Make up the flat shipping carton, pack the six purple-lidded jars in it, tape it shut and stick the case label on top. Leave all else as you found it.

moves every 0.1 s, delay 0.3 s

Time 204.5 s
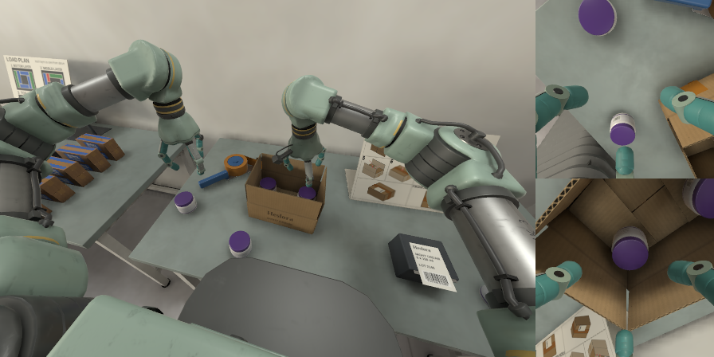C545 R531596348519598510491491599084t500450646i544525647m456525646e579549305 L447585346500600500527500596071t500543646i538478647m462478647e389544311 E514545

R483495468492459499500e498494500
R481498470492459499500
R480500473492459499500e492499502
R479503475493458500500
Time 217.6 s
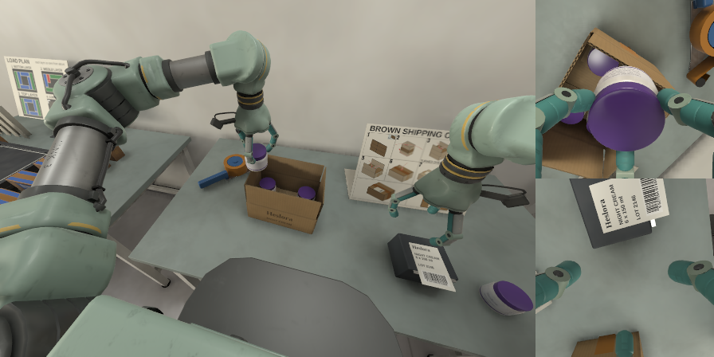C545 R594594302512599496413508451085t500449646i544525647m456525646e635539257 L495581356502599511427494568059t500540646i532482646m468482646e424534330 E514545

R564520470503522503500 L535509501
R563520470503521503500
R563520470503520503500
R563520471502519503500
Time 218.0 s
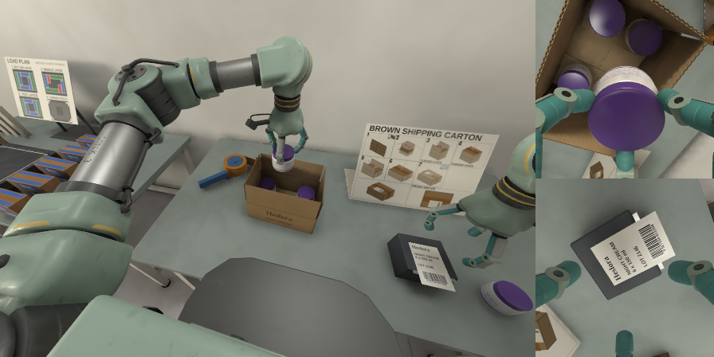C545 R613600294507600497404506473085t500449646i544525647m456525646e643546236 L515583357503599512432493573059t500540646i532482646m468482646e443534333 E514545

R563522471502517502500
R563524472501516502500
R560527472501514502500
R555530474501512502500
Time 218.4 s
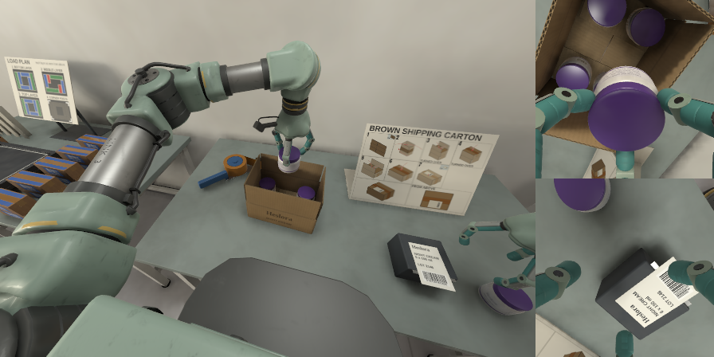C545 R633607285502600499400502495085t500449646i544525647m456525646e645552218 L518585357503599513433492573059t500540646i532482646m468482646e448535334 E514545

R544532479501509501500
R532533484
R518524491
R508514495
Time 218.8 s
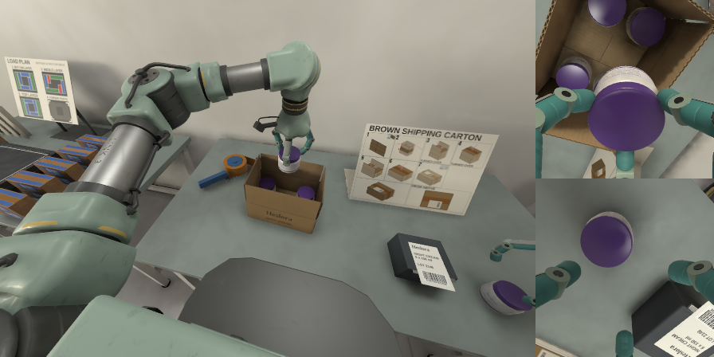C545 R651616277499600500400499509085t500449646i544525647m456525646e645554207 L518585357503599513433493573059t500540646i532482646m468482646e448535334 E514545

hold
hold
hold
hold
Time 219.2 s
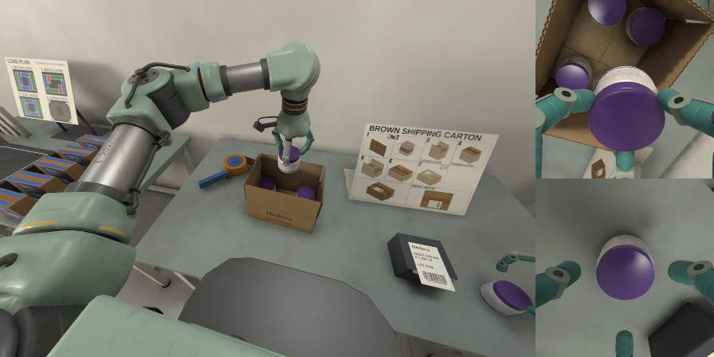C545 R657624274499600500401499513085t500449646i544525647m456525646e644555205 L518585357503599513433493573059t500540646i532482646m468482646e448535334 E514545

hold
hold
R497497501 L498498500
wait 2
L498498499
hold
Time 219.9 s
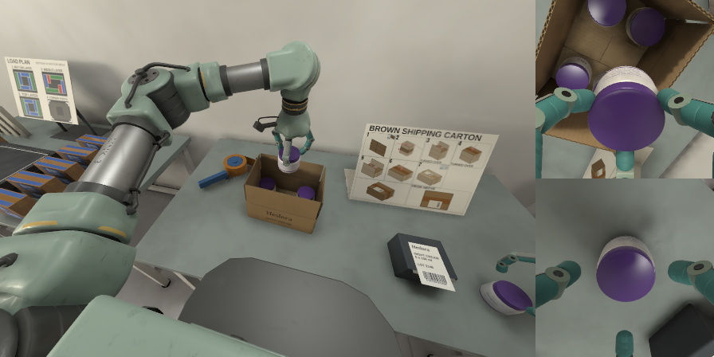C545 R657624274499600500401499513085t500449646i544525647m456525646e644555205 L518585357503599513433493573059t500540646i532482646m468482646e448535334 E514545

hold
R499507497500500499500 L498512500501500499500
R499515496t500501500i499500500m501500500 L499526502
R499522496t500505500i495497500m506497500 L499545505
R499524497t500504500i497498500m503498500 L501557507
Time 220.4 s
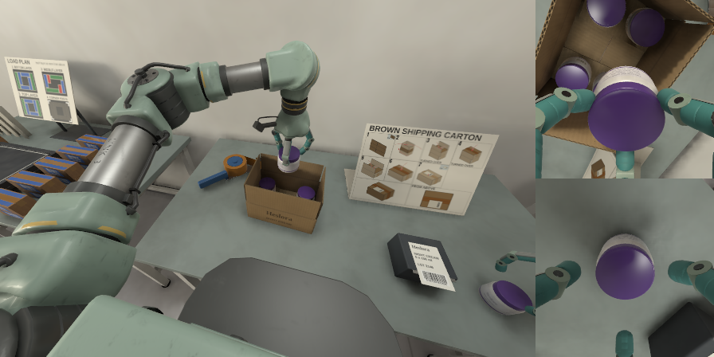C545 R657624275499600500401499513085t500449646i544525647m456525646e644555205 L518585357503599513433493573059t500540646i532482646m468482646e448535334 E514545

R499521499t500503500i496498500m504498500 L501564508
R499516499t500511499i487492498m513492498 L502567508
R499510499t500505500i496498500m504498500 L501564507
Rt500505500i496498500m504498500 L501559507
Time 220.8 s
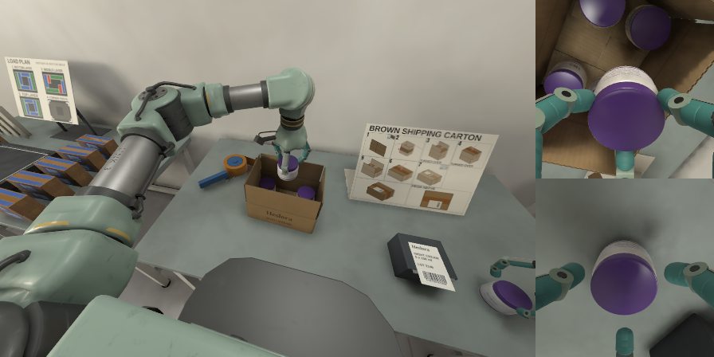C545 R657630274500600500401500513077t500453646i541523647m460523646e644556205 L518598359504599513432493573059t500540646i532482646m468482646e447543335 E514545

Rt500502500i497498500m503498500 L500551506
Rt500510498i486492496m513492497 L500544505
Rt500517496i478487493m522487493 L500534503
Rt500517495i478488492m522488492 L500525503
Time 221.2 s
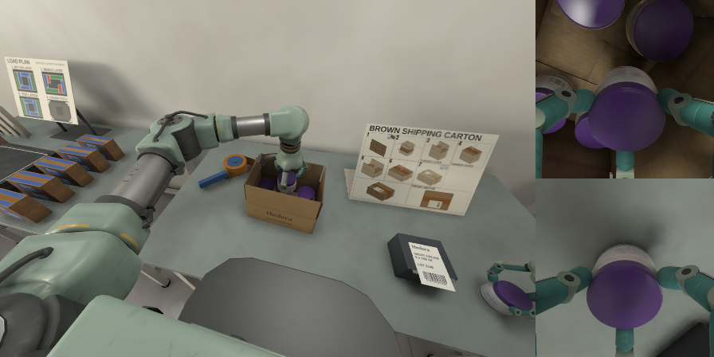C545 R657634274500600500401500513063t500460646i534520646m466520646e644557206 L519618362504599513433493573059t500540646i532482646m468482646e448558336 E514545

Rt500514496i481489494m518490494 L500516501
Rt500511497i485491495m515492495 L500510501t500493499i493506498m508505498
Rt500509498i487492496m513492496 Lt500498500i498502500m503502500
Rt500508498i488493497m512493497 Lt500501500i501499500m499500500
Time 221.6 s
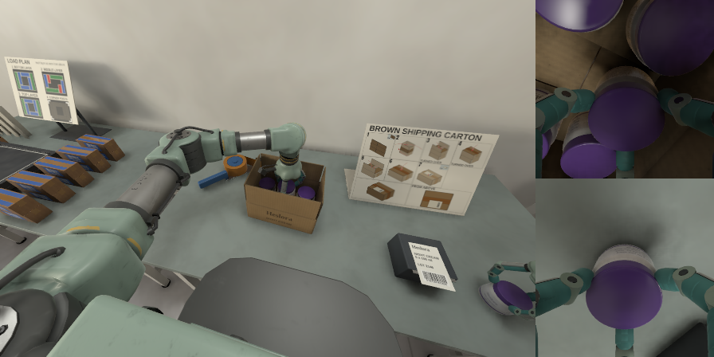C545 R657634274500600500401500513058t500462646i532518646m468518646e644557206 L519630363504599513433493573059t500540646i532482646m468482646e450568335 E514545

Rt500507498i489494497m511494497 Lt500502500i502499500m498499500
Lt500503500i502498500m497498500
Ri490494497m510494497 Li503498500
Ri489494497m511494497 Lt500501500i503498500m497498500
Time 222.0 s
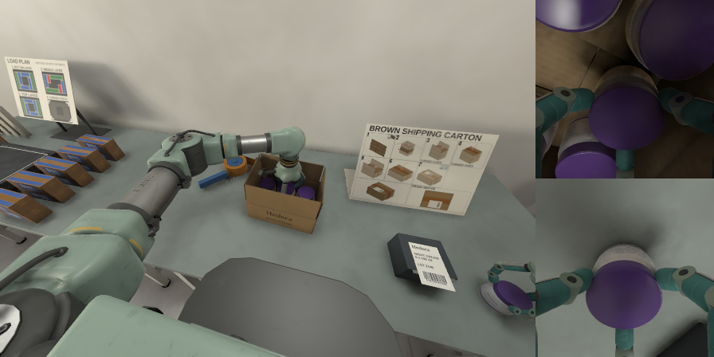C545 R657634274500600500401500513059t500462646i532518646m468518646e644557206 L520631364504599514432493573062t500541647i533481647m467482646e450569335 E514545

hold
Li502499500
Lm499499500
hold
hold
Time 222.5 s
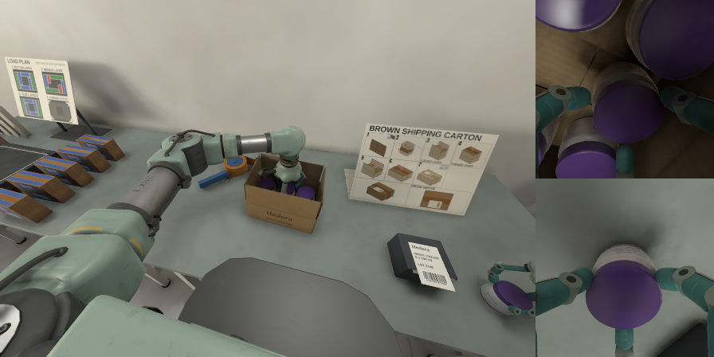C545 R657634274500600500401500513059t500461646i532518646m468518646e644557206 L520631364504599514433492573070t500543647i537479646m463479646e450569335 E514545

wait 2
R499491499 L499492499
R499483499 L499485499
R499470499 L498473497
R498461499 L497462495
R498465500 L496448493
L496436491
L496428490
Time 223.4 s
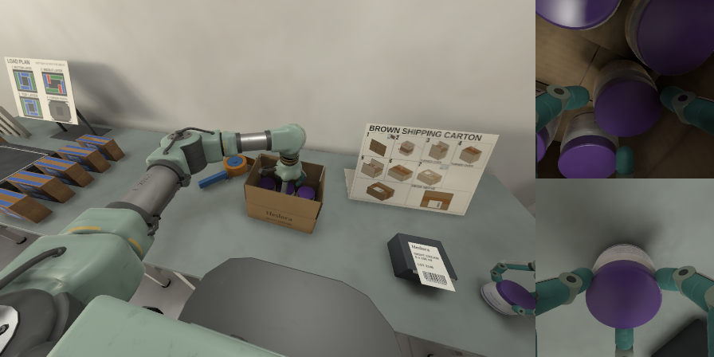C545 R657631273500600500401500513059t500461646i532518646m468518646e644556205 L520628363504599514433492573070t500543647i538479646m463479646e449567335 E514545

R497495500 L495426489
R487492505500498500500 L490434490
R473485511500495500500 L482445491
R457478518500492501500 L466459491499500500500
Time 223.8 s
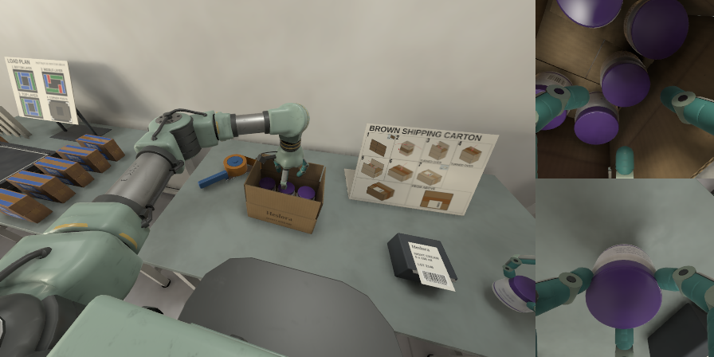C545 R657623274500600500401500513059t500461646i532518646m468518646e644555204 L519608361504599514433492573070t500543647i538479646m463479646e448551336 E514545

R447473523500489501500 L451469491498500500500
R441471526500487502500 L440478489497500501500
R438469527500485502500t500509499i489493497m512494497e502493534 L434484487496500501500e464491494
R438469527500483502500 L431489486496500501500e442499486
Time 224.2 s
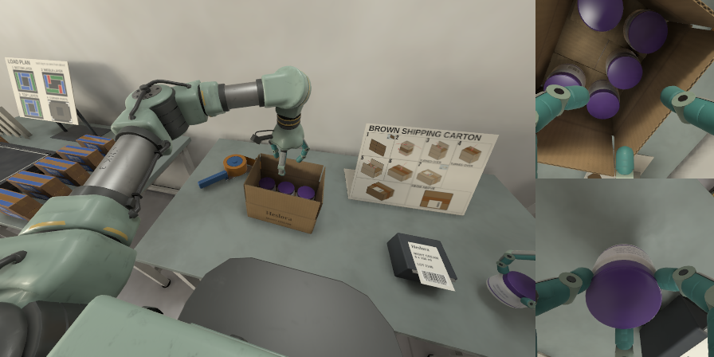C545 R651620276500600500400500509059t500461646i532518646m468518646e644555206 L515593359504599514432492573070t500543647i538479646m463479646e443541335 E514545

R438469526500482502500 L430492486495500501500
R438469526500481502500 L429495486495500501500
R437469526500480502500t500507498i490494497m510495497 L429496486495501501500
R437469527501479503500t500506498i491495498m509495498e493484552 L429496486495500502500
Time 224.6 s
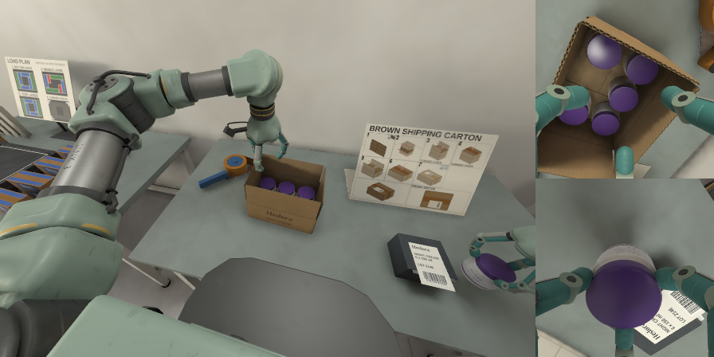C545 R634612285498600500400498494059t500461646i532518646m468518646e645554214 L497588355503599511433494574070t500543647i538479646m463479646e427538332 E514545

R437469527501478503500i492496498m508495498 L430496486495500501500
R437469527501477503500 L431497486495500502500
R437469527501477503500t500507499i491495498m509495498 L433497486
R437470527501477503500t500508498i490494497m510494497 L439497488497500501500
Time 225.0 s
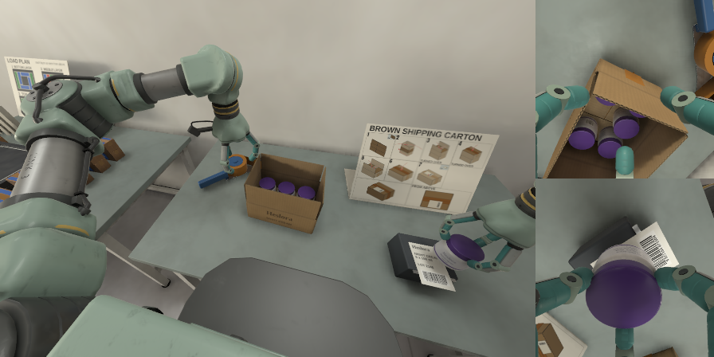C545 R613602294496600500404496471059t500461646i533518646m468518646e644549232 L473586351502600506433497574070t500543647i538479646m463479646e404538322 E514545

R437471528502477503500 L448497489498500501500
R437473529502476503500 L465498492
R437475530502476503500
R437477531502477503500
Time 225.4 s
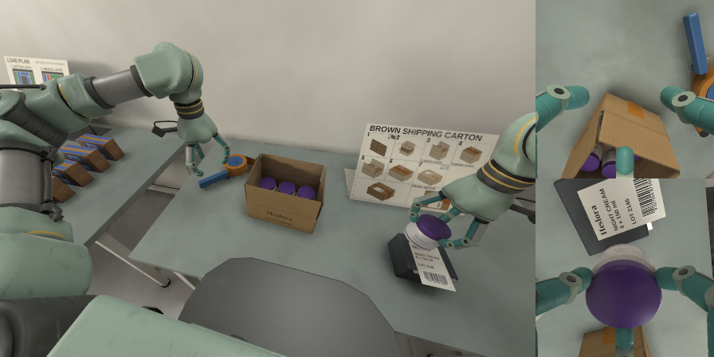C545 R596594302493600499413494452059t500461646i533518646m468518646e641544245 L455585348501600502433499574070t500543647i538479646m463479646e393539315 E514545

R437480532502478503500
R436483532502479503500
R436485533503479503500
R436489534503480503500
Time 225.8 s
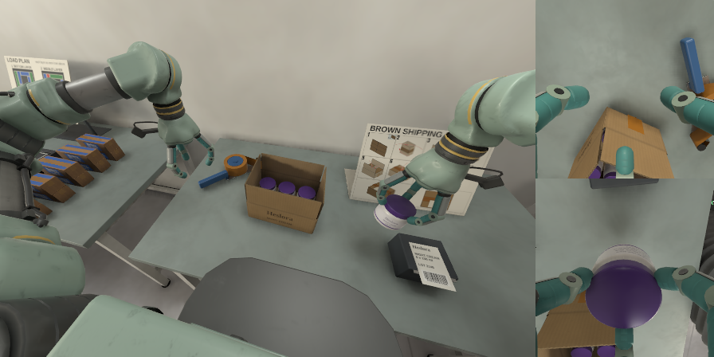C545 R577586311491600499428493431059t500461646i533518646m468518646e632539263 L447585346501600501433500574070t500543647i538479646m463479646e387540310 E514545

R437492536503481503500
R437495537503482503500
R438497537503483503500
R440499537503485502500
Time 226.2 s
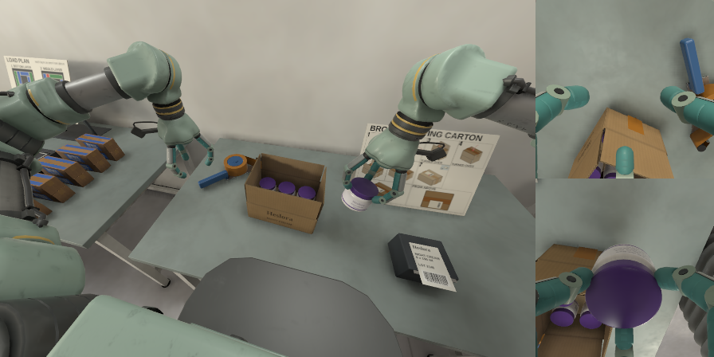C545 R558582321488599499445492417059t500461646i533518646m468518646e619536279 L447585346500600501433500574070t500543647i538479646m463479646e387540310 E514545

R443502535502487502500
R450506530502490501500
R458510524502493501500
R472509515
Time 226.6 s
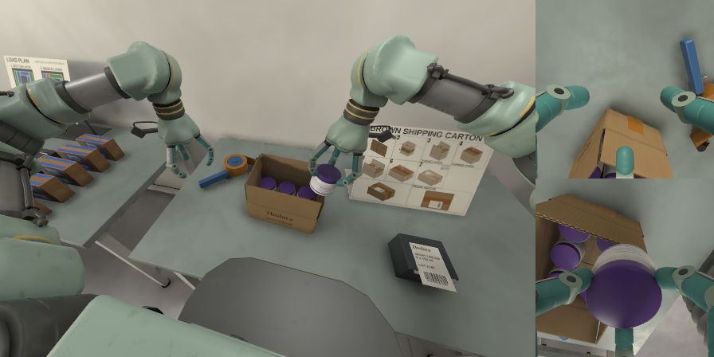C545 R539581333486599498461493408059t500461646i533518646m468518646e603537293 L447585346500600501433500574070t500543647i538479646m463479646e387540309 E514545

L501498498
hold
hold
hold
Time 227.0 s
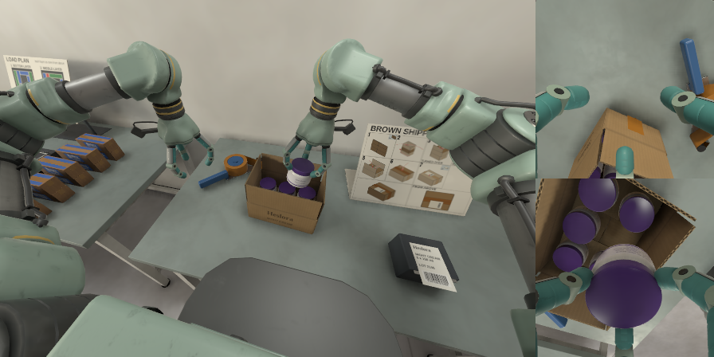C545 R525584342485599498470494405059t500461646i533518646m468518646e589540301 L447585345500600501433500574070t500543647i538479646m463479646e388540309 E514545

hold
hold
hold
R502498498
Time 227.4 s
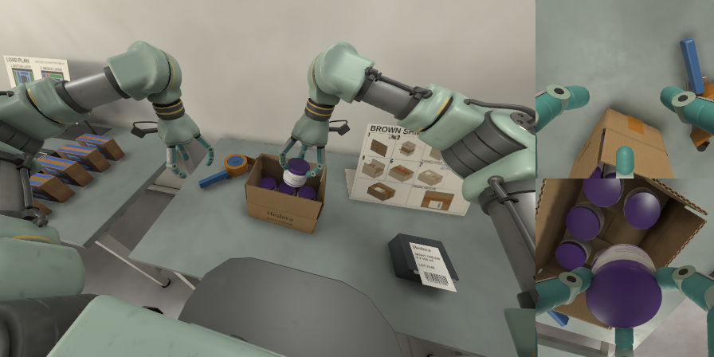C545 R523585343485599499471495405059t500461646i533518646m468518646e587541301 L447585345500600501433500574070t500543647i538479646m463479646e387540309 E514545

R503498498 L502498498
hold
hold
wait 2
R499512498500498501500
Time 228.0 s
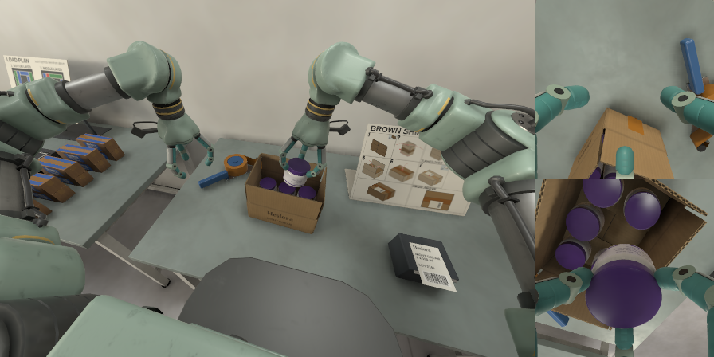C545 R524585343485599499470495405059t500461646i533518646m468518646e588541301 L447585345500600501433500574070t500543647i538479646m463479646e388540310 E514545

R497527498500497501500
R494545498
R492556498
R490564498e493555503
R490567497
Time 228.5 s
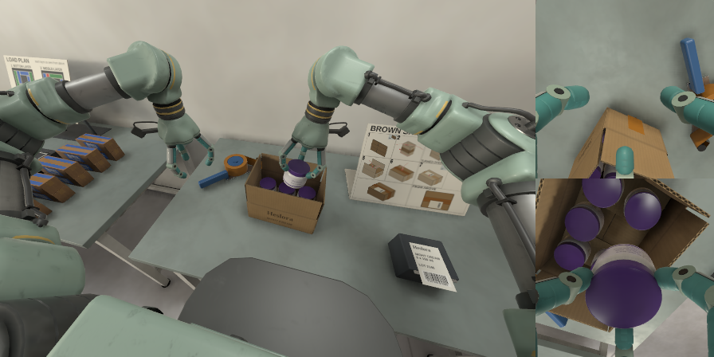C545 R524587343485599499472494404059t500461646i533518646m468518646e588543302 L447585345500600501433500574070t500543647i538479646m463479646e388540310 E514545

R490564497
R491558497
R492550497
R493543497
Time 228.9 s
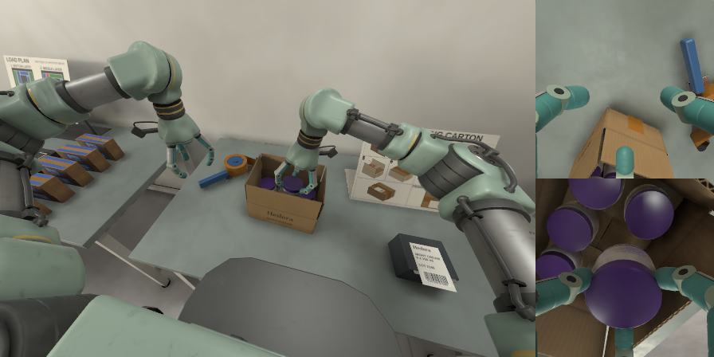C545 R520609342484599498473494404059t500461646i533518646m468518646e586562302 L447585345500600501433500574070t500543647i538479646m463479646e388540309 E514545

R495534498
R496525498
R498516498
R499510498t500506499i492496498m508496498
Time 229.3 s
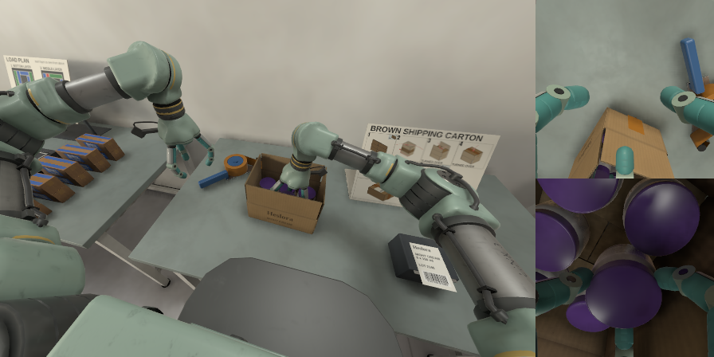C545 R518623342484599498473494404059t500461646i533518646m468518646e584571302 L447585345500600501433500574070t500543647i538479646m463479646e388540310 E514545

Rt500502500i497499500m503498500
Rt500499500i501500500m499500500
Rt500498500i502501500m498501500
Rt500497500i503501500m498502500
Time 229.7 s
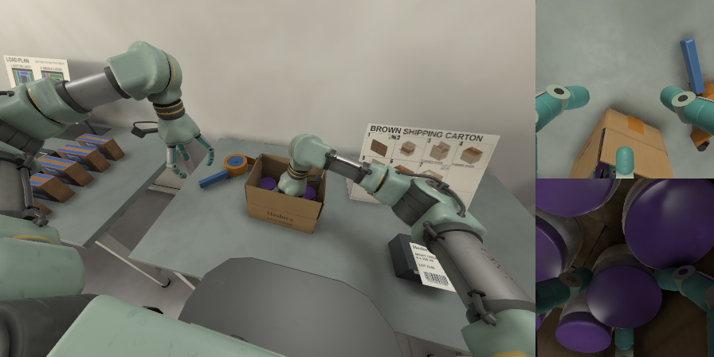C545 R517630342484599498473494404059t500461646i533518646m468518646e583576301 L447585345500600501433500574070t500543647i538479646m463479646e388540309 E514545

Ri504501500m497502500
hold
Ri503500500
Ri503500500
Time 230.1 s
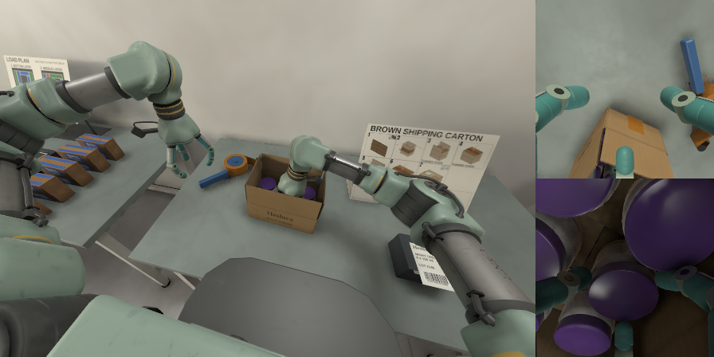C545 R517631342484599498473494404063t500459646i533520646m466519646e583577301 L447585345500600501433500574070t500543647i538479646m463479646e388540310 E514545

hold
hold
hold
hold
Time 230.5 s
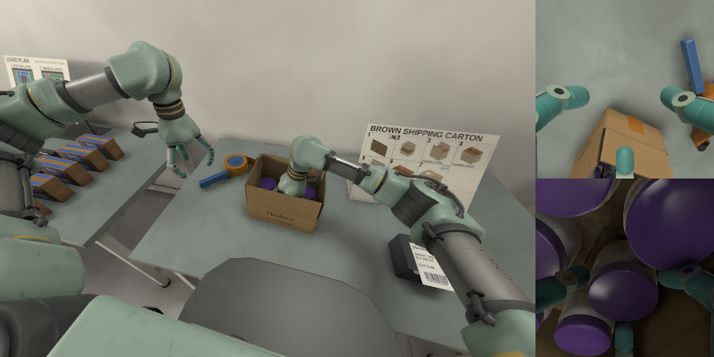C545 R517631342484599498473494404068t500457646i536520646m464520646e583577301 L447585345500600501433500574070t500543647i538479646m463479646e388540310 E514545

R500492499
R501485499
R502473499
R505462499i500501500m499501500
R507451499
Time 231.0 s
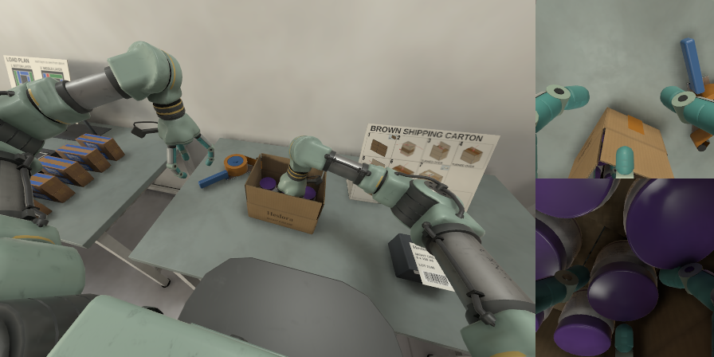C545 R517631342484599498473494404068t500457646i537521646m463520646e583577301 L447585345500600501433500574070t500543647i538479646m463479646e388540310 E514545

R507444497500500499500t500499500
R496447483501500492500
R485456469501500485500
R483472468501500484500
